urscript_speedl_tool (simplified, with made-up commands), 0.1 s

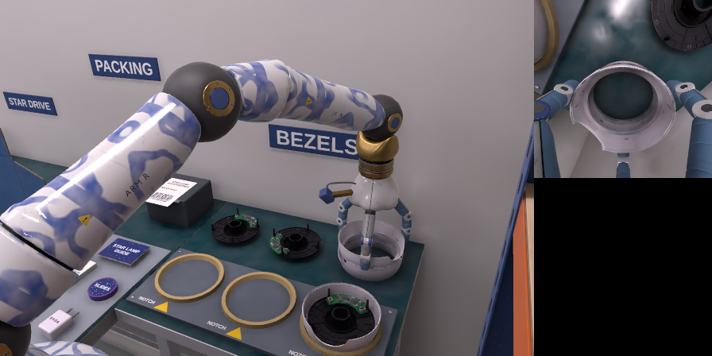R 170 504 674, 0 100 -1, 34 1 94, 118, tips 0 -68 146, 58 33 147, -58 34 146. Base. Camera 557, -3 47 88, 100 6 0

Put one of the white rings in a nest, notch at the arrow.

speedl(in_tool([-0.002, 0.009, -0.002, 0.00, 0.00, 0.00]), a=5)
rq_move(48)
set_thumb([0.000, 0.000, 0.000])
set_index([0.000, 0.000, 0.000])
set_middle([0.000, 0.000, 0.000])
set_base([0.000, 0.000, 0.00])
